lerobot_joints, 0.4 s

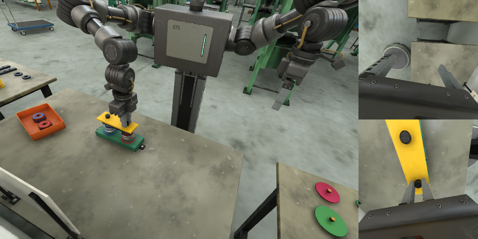R joints 106 15 -115 98 -67 12 89, 525 -128 121, 1 0 -100, -99 11 -1, 18. L joints 152 45 -138 113 -77 37 -142, 437 389 340, 0 0 -100, 96 -28 0, 110. Torso joints 708. Base. Camera 981 189 612, -74 -16 -65, -29 95 10
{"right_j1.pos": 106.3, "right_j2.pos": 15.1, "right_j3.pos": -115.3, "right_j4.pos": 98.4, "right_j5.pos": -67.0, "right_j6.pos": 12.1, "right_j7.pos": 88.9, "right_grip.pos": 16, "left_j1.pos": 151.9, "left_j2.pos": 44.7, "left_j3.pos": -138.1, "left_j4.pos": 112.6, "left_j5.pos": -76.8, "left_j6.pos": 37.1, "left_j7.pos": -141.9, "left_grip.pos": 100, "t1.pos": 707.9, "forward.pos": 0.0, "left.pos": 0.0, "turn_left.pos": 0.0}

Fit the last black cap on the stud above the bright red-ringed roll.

{"right_j1.pos": 105.8, "right_j2.pos": 15.0, "right_j3.pos": -115.4, "right_j4.pos": 98.3, "right_j5.pos": -66.9, "right_j6.pos": 12.2, "right_j7.pos": 88.7, "right_grip.pos": 0, "left_j1.pos": 151.7, "left_j2.pos": 44.4, "left_j3.pos": -138.2, "left_j4.pos": 112.1, "left_j5.pos": -76.9, "left_j6.pos": 37.4, "left_j7.pos": -142.3, "left_grip.pos": 100, "t1.pos": 706.2, "forward.pos": -0.1, "left.pos": 0.0, "turn_left.pos": 0.0}
